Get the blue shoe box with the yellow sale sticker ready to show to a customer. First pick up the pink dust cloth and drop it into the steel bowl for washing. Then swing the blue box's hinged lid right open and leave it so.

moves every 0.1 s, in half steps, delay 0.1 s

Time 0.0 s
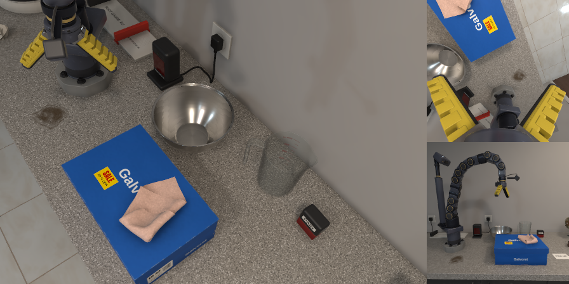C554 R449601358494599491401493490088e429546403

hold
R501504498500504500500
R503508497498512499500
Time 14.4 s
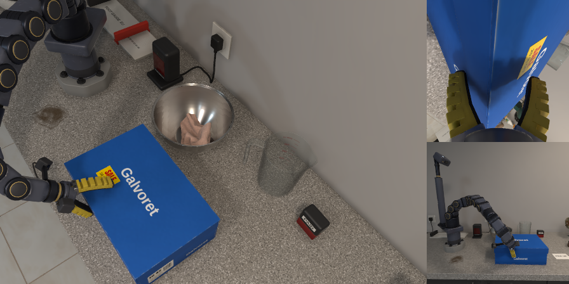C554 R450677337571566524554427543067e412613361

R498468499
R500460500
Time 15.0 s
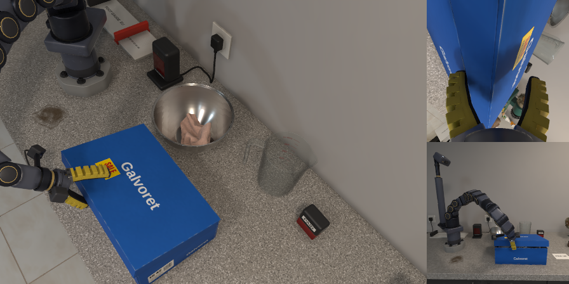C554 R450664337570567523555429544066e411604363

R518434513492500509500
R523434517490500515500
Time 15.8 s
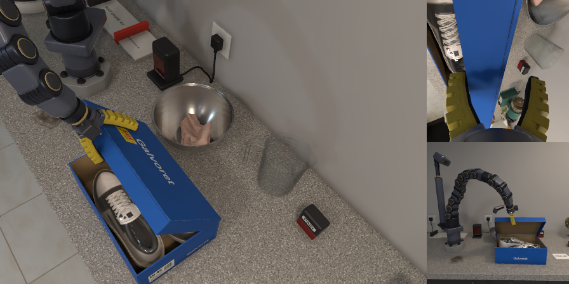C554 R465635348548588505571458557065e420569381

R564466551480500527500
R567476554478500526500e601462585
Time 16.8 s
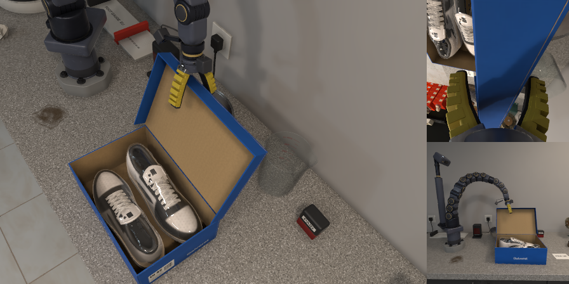C554 R503635379502595468577519561065e474566427

R549550541486500517500
R541548535488500514500
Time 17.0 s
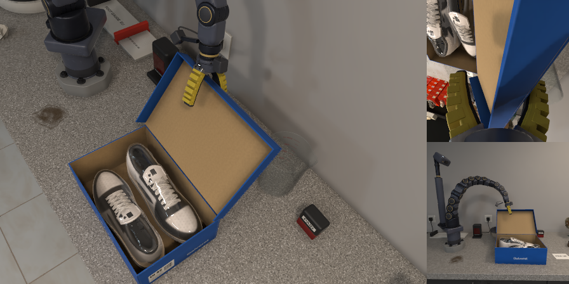C554 R509641384495593463575528560065e480572431

R531544526491500511500
R524538518494500508500
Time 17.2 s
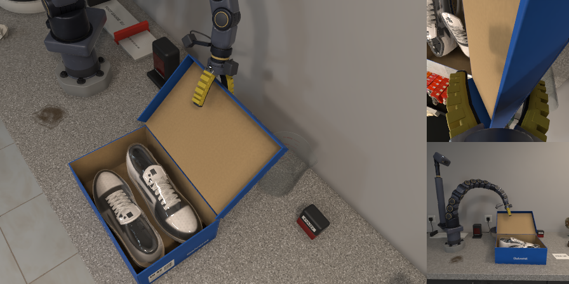C554 R513645387491591459574533559065e483578433

R517534514496500507500
R512524510
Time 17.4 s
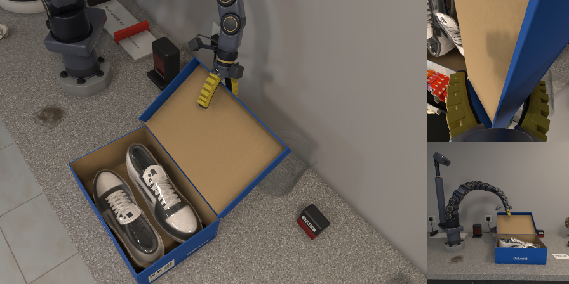C554 R515649389488590458573536558065e485582433

R509516505499500502500
hold
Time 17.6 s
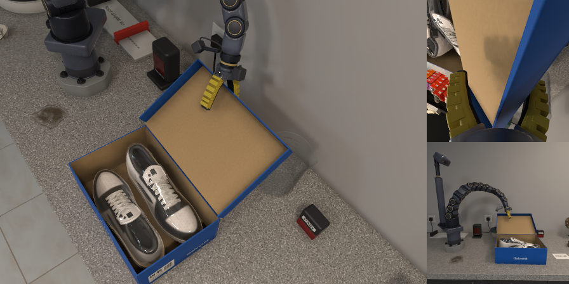C554 R515651389488590458573537558065e486583433

hold
hold
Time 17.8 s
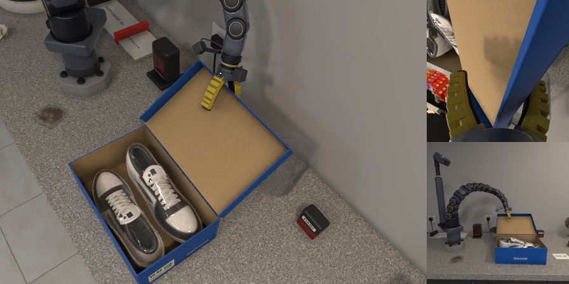C554 R516651389488590457573537558065e486583433

hold
R500492503
R502480507500498500507
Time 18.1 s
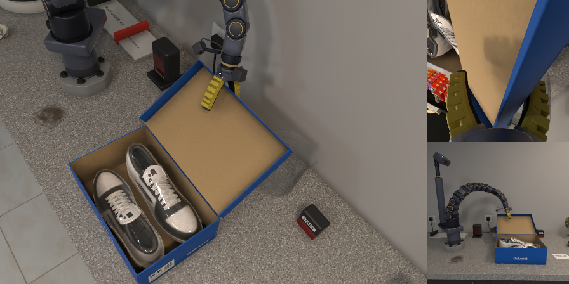C554 R516651389488590458573537558065e486583433

R504462514
R506448518500500500513
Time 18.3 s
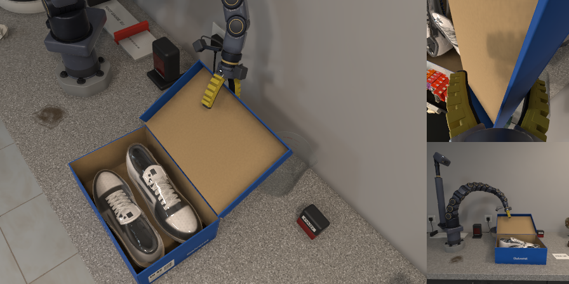C554 R516648391488590458572537558070e485581435

R506444521
R507444519
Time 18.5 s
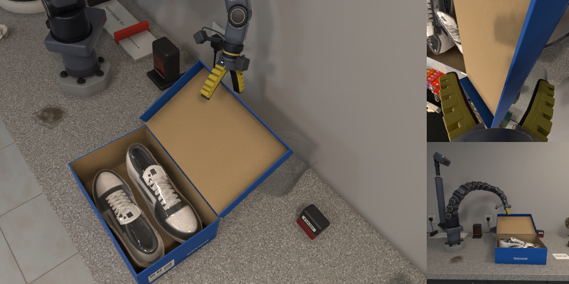C554 R517642393488590458572537558079e485577437

R504458514
R504474508
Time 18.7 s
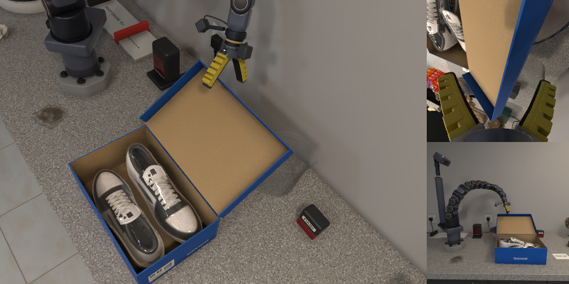C554 R517636395488590457572537558079e484574438

R502488504
hold
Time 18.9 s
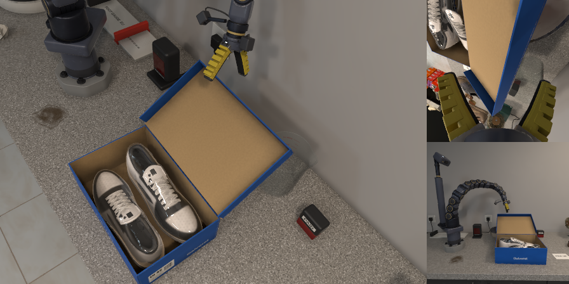C554 R518634396488590457572537558079e484574438

hold
hold
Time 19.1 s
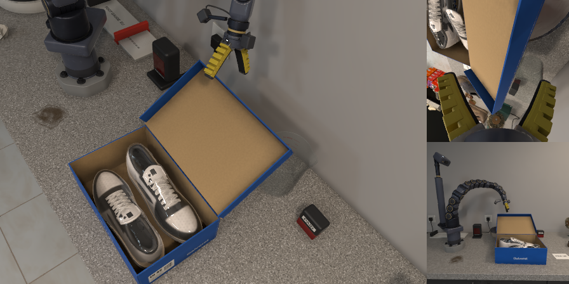C554 R518634396488590457572537558079e484573438

hold
hold
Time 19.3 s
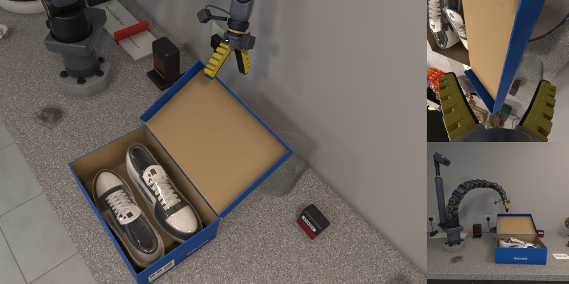C554 R518634396488590457572537558079e484573438

hold
hold
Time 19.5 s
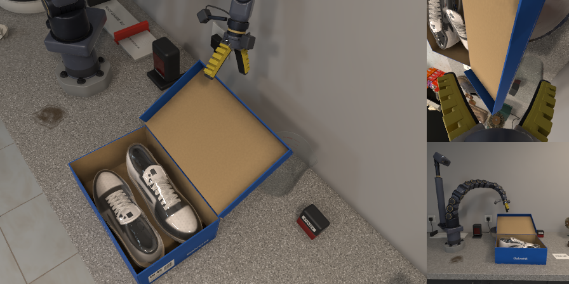C554 R517634396488590457572537558079e484573438

hold
hold
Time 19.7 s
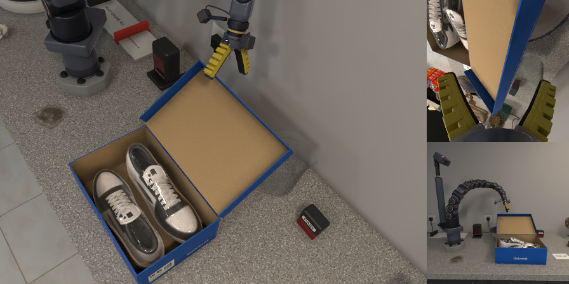C554 R517634396488590457572537558079e484573438

done
